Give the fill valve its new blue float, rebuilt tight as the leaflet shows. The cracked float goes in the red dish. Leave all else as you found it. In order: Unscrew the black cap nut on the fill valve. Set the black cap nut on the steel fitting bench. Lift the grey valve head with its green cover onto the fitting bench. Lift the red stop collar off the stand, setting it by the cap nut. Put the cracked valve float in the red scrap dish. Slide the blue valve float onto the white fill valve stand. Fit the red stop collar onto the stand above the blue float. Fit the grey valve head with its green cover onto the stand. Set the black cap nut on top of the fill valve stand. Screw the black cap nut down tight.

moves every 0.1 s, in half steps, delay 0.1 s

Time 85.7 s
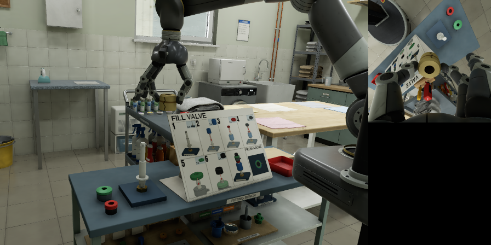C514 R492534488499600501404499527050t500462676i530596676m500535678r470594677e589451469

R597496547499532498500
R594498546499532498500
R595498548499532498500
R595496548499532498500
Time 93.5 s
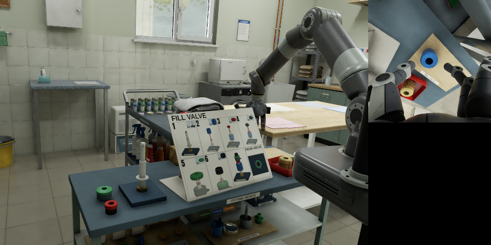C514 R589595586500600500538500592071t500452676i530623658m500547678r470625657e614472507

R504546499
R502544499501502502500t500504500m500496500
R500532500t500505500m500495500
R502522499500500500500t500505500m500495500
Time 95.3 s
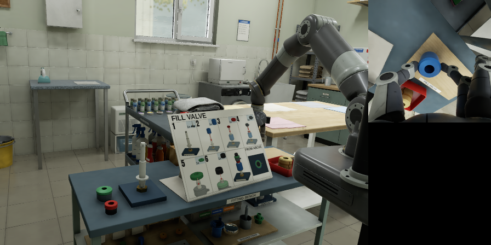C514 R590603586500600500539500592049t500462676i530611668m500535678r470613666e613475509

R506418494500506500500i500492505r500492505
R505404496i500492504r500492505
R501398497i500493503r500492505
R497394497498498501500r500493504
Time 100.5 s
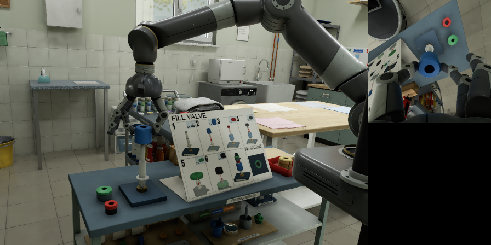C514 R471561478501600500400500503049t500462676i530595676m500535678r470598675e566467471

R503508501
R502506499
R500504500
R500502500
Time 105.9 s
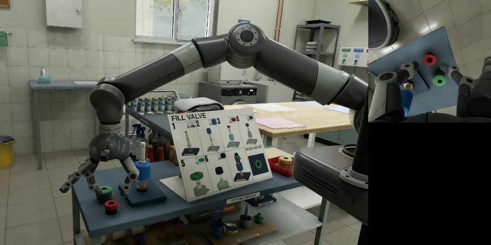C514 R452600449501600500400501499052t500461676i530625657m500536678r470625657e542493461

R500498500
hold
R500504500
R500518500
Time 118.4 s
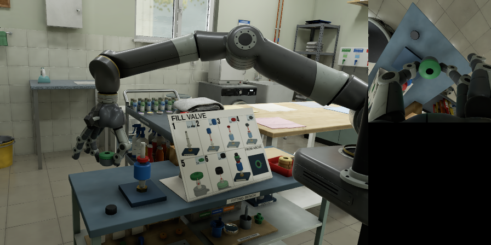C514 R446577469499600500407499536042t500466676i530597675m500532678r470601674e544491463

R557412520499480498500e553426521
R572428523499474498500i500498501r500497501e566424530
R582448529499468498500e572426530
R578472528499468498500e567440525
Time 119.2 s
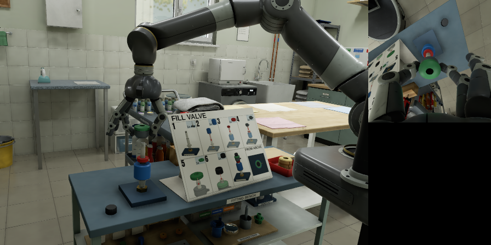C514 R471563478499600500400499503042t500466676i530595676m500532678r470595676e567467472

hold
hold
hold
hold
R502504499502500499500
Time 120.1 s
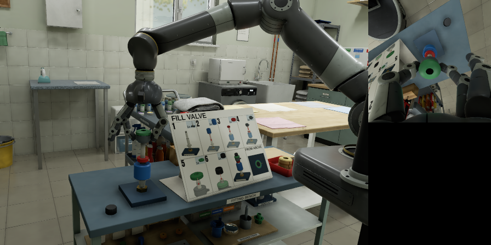C514 R472566478500600500400500503042t500466676i530595676m500532678r470595676e566468472

R500508500
R500508500
R502506499
R502504499
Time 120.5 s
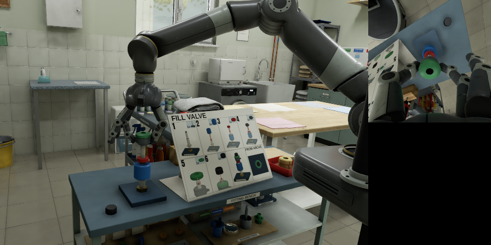C514 R472568478500600500400500503042t500466676i530595676m500532678r470595676e566469473

hold
hold
R500516500
R500534500500498500500
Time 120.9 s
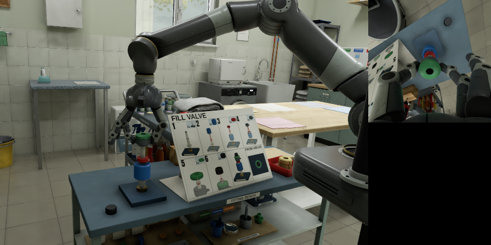C514 R472570478500600500400500503042t500466676i530595676m500532678r470595676e565469473

R500542500
R500536500
R502526499
R502518499
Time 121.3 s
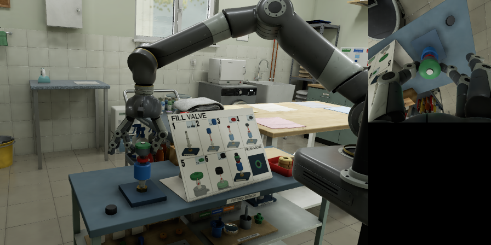C514 R472578478500600500400500502042t500466676i530595676m500532678r470595676e563472474

R500510500
R500502500
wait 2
Rt500505499m500492499
Rt500501500m500499500
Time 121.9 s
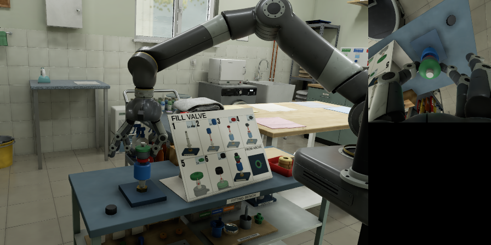C514 R472579478500600500400500502042t500466676i530595676m500532678r470595676e563472475

Rt500498500m500501500
Rt500497500m500502500
Rt500496500m500503500
Rt500493500i500509496m500507500r500508496
Ri500519490r500517491
Ri500519489r500523486
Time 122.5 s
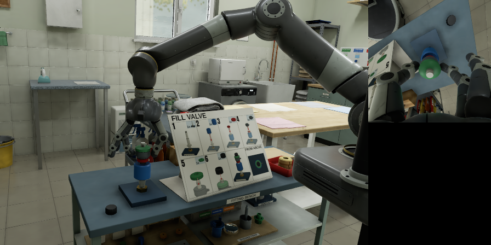C514 R472579478500600500400500502051t500462676i530596676m500536678r470596676e563472475

Ri500515490r500519487
R502492499i500510493
R502478499i500510492r500508493
R500458500i500507494
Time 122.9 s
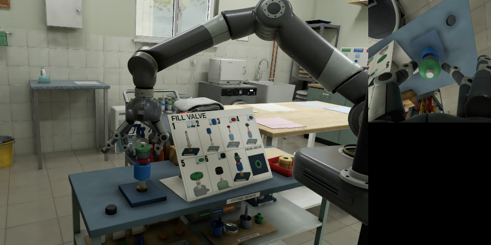C514 R472578478500600500400500502059t500458676i530619662m500541678r470620661e564471474

R500436500
R499428496t500505500m500495500
R493436490i500501499r500501499
R481460472499498498500t500505500m500495500
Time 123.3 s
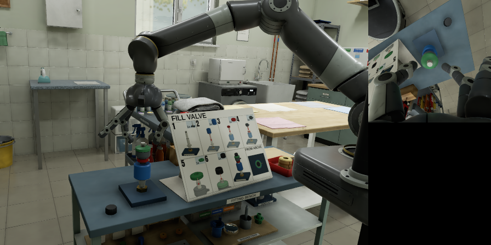C514 R472566477499600500400499502058t500458676i530624658m500540678r470624657e566468472

R468492451t500502500m500498500
R456520434500498500500t500505499i500499500m500493499r500498502
R452538427500498500500t500502500i500501498m500498500r500500501
R454556428500498500500t500506499i500500499m500492499r500497503
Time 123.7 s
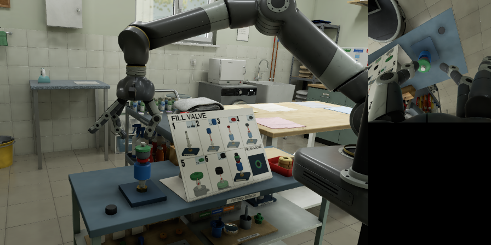C514 R465563467500600500400500501049t500462676i530622659m500535678r470624657e561470467

R459572437t500501500i500505496m500501500r500501499e453550483
R465582448501498502500i500505496
R473590460t500498500i500508493r500502498
R482596470i500504496
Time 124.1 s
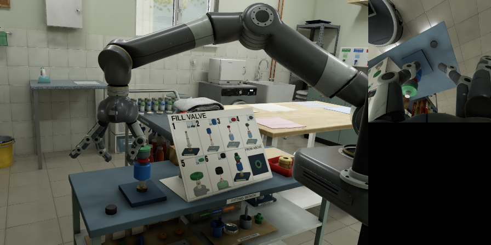C514 R455580452501600500400501500043t500466676i530622659m500532678r470623659e548484461

R488596483
R493586492r500503497
R497564497
R500540500
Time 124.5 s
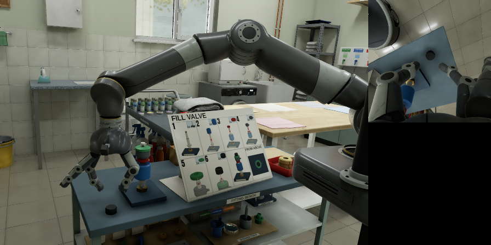C514 R453598449501600500400501500045t500464676i530625657m500533678r470622659e543492461

hold
R501502502
R500498500
hold
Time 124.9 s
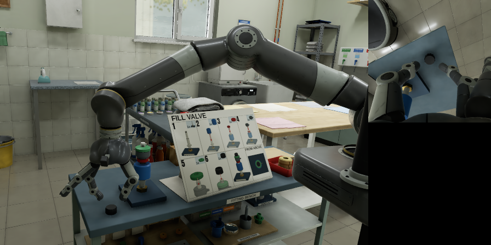C514 R452603448500600500400500500046t500464676i530625657m500533678r470622659e542494461

R500506500
R500522500500498500500
R500534500
R500538500
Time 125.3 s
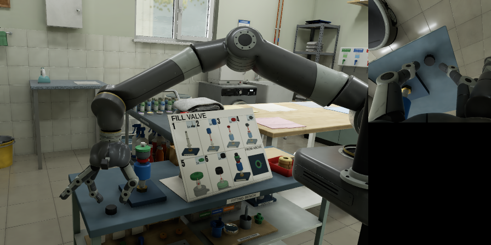C514 R452608448500600500400500499046t500464676i530625657m500533678r470622659e541497461

R500530500t500504500m500496500r500502498
R501522502
R501514502t500504500m500496500
Rt500504500m500496500r500503497
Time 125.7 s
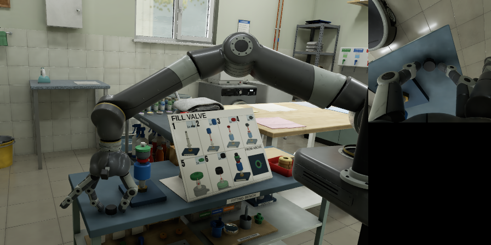C514 R452613449500600500400500499039t500467676i530625657m500530678r470621660e540500461

Rt500504500m500496500
Rt500504500m500496500
Rt500504500m500496500
Rt500504500m500496500
Rt500501500m500499500
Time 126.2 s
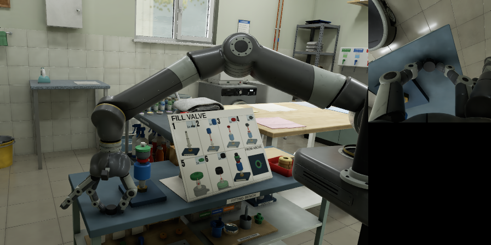C514 R452613449500600500400500499031t500471676i530625657m500525678r470621660e540500461

Rt500503499i500497503m500494498r500502498
Rt500507498i500493506m500488496r500498501
Rt500509497i500493506m500486495r500494505
Ri500492506r500493505
R500494500t500510497i500492506m500487496r500495504
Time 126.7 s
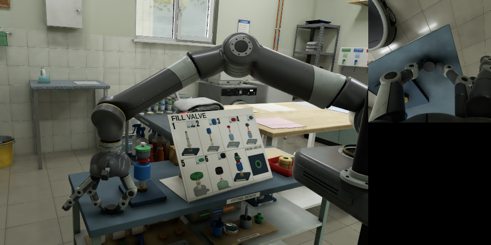C514 R452613449500600500400500499028t500472675i530618663m500524677r470614666e540500461

R500478500i500492506r500495503
R502456499i500492505r500494504e511480507
R503436501498498501500i500492505e515470508
R504420505498492501500t500509498i500492505r500494503e520458504
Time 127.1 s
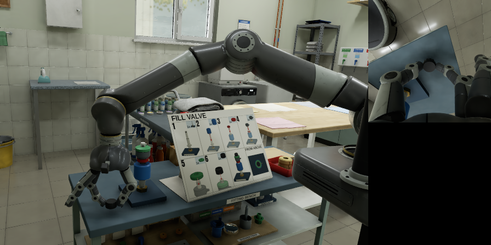C514 R452604449500600500400500498028t500472675i530608669m500524677r470607670e542495462

R504406507499486498500i500492505r500496502e523454499
R507400510501476497500i500492505r500496502e525456500
R511400515500464500500i500494503r500495502
R515406522499454498500
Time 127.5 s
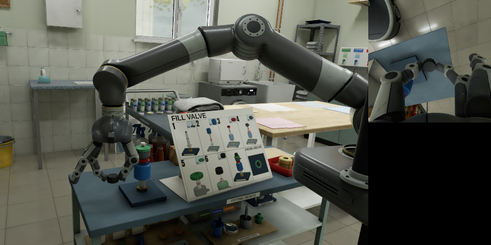C514 R454583451499600500402499479028t500473676i530599675m500524677r470602673e548484463

R520420529499444498500m500486496r500495502
R520436529499438498500i500498501r500495502
R520452531499436498500
R520462531502436499500
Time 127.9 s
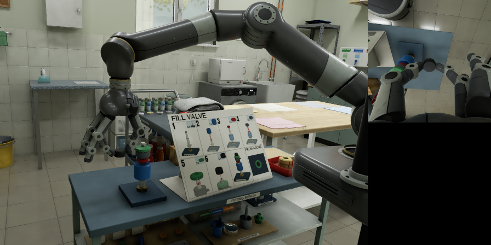C514 R458568458500600499422499438028t500473676i530596676m500524678r470596676e555477467

R520472531502436499500
R520478531499436498500
R520484529499438498500
R520486529500438500500
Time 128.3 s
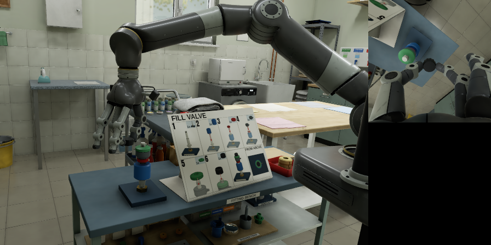C514 R463563464500600500461500408028t500473676i530596676m500524678r470595676e559474471

R522486529500436500500
R522488531500436500500e521496527
R520490531500438500500e519498528
R520492529500442500500
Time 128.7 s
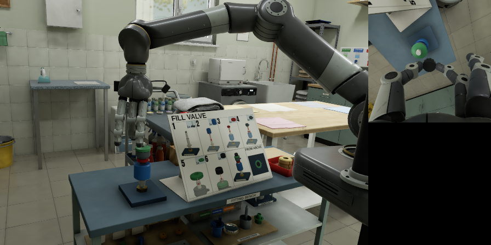C514 R467560471500600499509500400028t500473676i530596676m500524678r470595676e565473477

R516496524500448500500
R512502519502456499500
R512508517502464499500
R511512513500472500500
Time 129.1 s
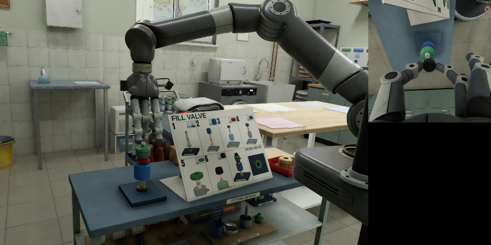C514 R470561476500600500543500410028t500473676i530596676m500524678r470595676e568472480

R508520512499480498500
R504524507499488498500
R501514502500494500500
hold
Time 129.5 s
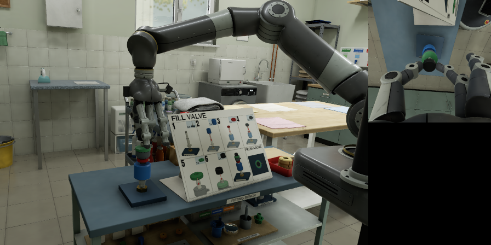C514 R471565477501600500552499415028t500473676i530596676m500524678r470595676e568474482

hold
hold
R500502500
R502506499
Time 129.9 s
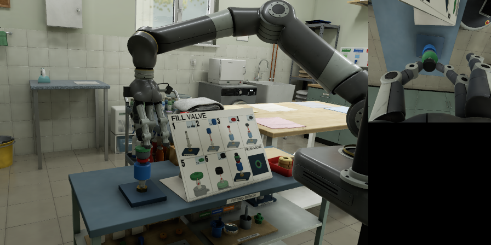C514 R471564477500600500553500415028t500473676i530596676m500524678r470595676e568473482

R502510499
R500510500
R500510500
R500508500
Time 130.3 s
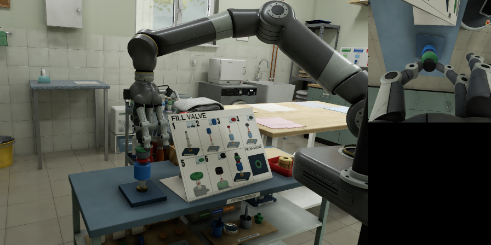C514 R472567477500600500553500415028t500473676i530596676m500524678r470595676e567474482

R500508500
R500508500
R500506500
hold
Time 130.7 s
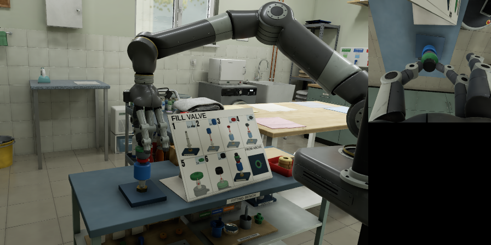C514 R471568477500600500553500415028t500473676i530596676m500524678r470595676e567475483

hold
R500502500500544500500t500509497i500499500m500485495
R500502500500586500500t500510496m500483494
R500502500500600500500e499494490
R501502502500600500500
